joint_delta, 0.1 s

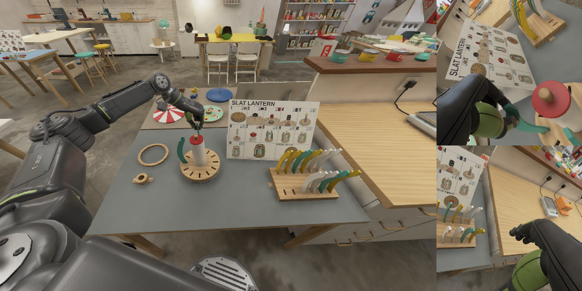R joints -5 102 45 129 93 -93 58, 351 -341 1197, 1 0 -100, 97 -25 1, 96, tips 15 -12 123, 21 106 124, 4 106 125, -13 107 122, -28 104 102. L joints 80 54 -74 78 111 -67 -49, 554 260 1005, 5 -4 -100, -38 92 -5, 0, tips 15 -39 125, 16 -55 125, 6 -46 63, -10 -43 56, -22 -41 51. Torso joints 438. Base. Head 17 46. Camera 99 24 1408, 67 21 -72, 30 -96 0

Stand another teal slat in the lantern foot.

L496500500500499503498500t502487496i502512495m500500500r500500500l501500500 B500500500 E499500
